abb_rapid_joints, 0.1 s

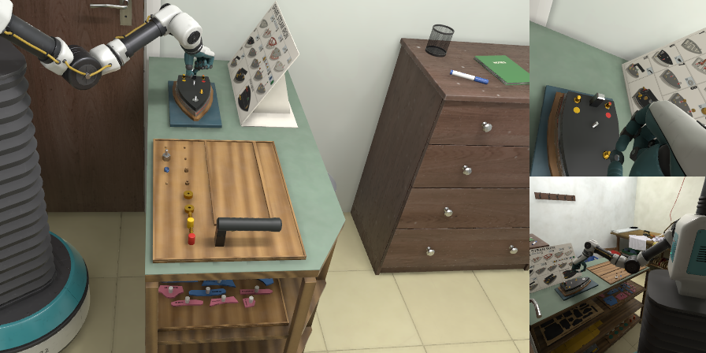R joints 42 1 72 18 -80 -26, 635 -188 125, -1 0 -100, 88 47 0, 5, tips 17 31 107, 18 59 108, 7 43 69, -10 41 61, -22 40 55. Torso joints 405. Base. Camera -318 -1451 979, 58 54 -61, 75 -65 13
MoveAbsJ [41.5,1.1,72.1,17.8,-80.2,-26.1], vmax, fine, tool0;
g_MoveTo 4.9;
Set_thumb [17.3,31.3,106.7];
Set_index [18.1,59.0,108.2];
Set_middle [6.6,43.3,68.6];
Set_ring [-9.6,40.8,60.8];
Set_little [-21.6,40.0,55.3];
Set_torso [405.4];
Set_base [0.0,0.0,0.0];

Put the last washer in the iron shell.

MoveAbsJ [44.9,-4.2,64.7,9.0,-73.9,-19.7], vmax, fine, tool0;
g_MoveTo 2.9;
Set_thumb [17.2,32.1,105.8];
Set_index [18.4,57.2,107.6];
Set_middle [6.5,43.3,69.3];
Set_ring [-9.6,40.9,60.6];
Set_little [-21.4,40.0,55.4];
Set_base [0.0,-0.1,0.0];
